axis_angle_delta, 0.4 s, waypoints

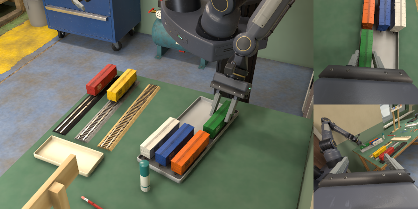R 468 -95 218, -18 98 -9, 95 15 -29, 110. L 281 535 47, 47 28 -84, 50 -86 0, 40. Camera 804 1246 767, -32 -72 -62, -91 41 -1

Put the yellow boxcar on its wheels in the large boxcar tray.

right position: 0.0 0.0 0.0
left position: 1.1 -1.8 4.5; rotation: -0.02 0.08 1.00 0.8
